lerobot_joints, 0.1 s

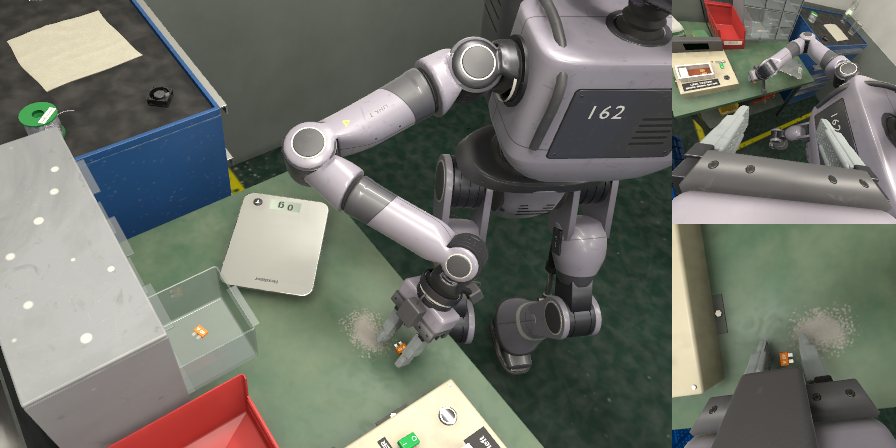R joints 54 67 -71 121 -135 96 -66, 396 -383 17, 23 -42 -88, -87 -49 0, 42. L joints 93 26 -45 92 -56 89 -9, 360 29 425, -22 -78 -59, -97 12 20, 94. Torso joints 329. Camera 842 -561 912, -62 9 -78, 7 100 5
{"right_j1.pos": 53.7, "right_j2.pos": 66.6, "right_j3.pos": -71.4, "right_j4.pos": 121.3, "right_j5.pos": -135.5, "right_j6.pos": 96.2, "right_j7.pos": -66.1, "right_grip.pos": 44, "left_j1.pos": 92.9, "left_j2.pos": 25.7, "left_j3.pos": -44.6, "left_j4.pos": 92.2, "left_j5.pos": -55.8, "left_j6.pos": 88.7, "left_j7.pos": -8.8, "left_grip.pos": 100, "t1.pos": 329.4}

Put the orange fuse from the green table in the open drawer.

{"right_j1.pos": 54.1, "right_j2.pos": 66.3, "right_j3.pos": -71.3, "right_j4.pos": 122.1, "right_j5.pos": -134.4, "right_j6.pos": 97.3, "right_j7.pos": -65.8, "right_grip.pos": 45, "left_j1.pos": 93.2, "left_j2.pos": 25.6, "left_j3.pos": -44.5, "left_j4.pos": 92.1, "left_j5.pos": -55.7, "left_j6.pos": 88.8, "left_j7.pos": -8.8, "left_grip.pos": 100, "t1.pos": 328.5}
